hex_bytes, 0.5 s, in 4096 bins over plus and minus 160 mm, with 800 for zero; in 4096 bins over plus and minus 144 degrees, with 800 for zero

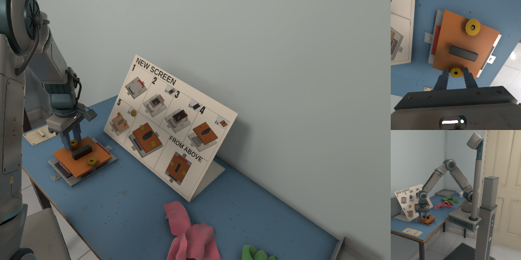R -299 619 609, 0 100 0, -29 0 -96, 36. Camera 673, 10 64 76, 99 -15 0

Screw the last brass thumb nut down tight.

8098038038008007E6D19
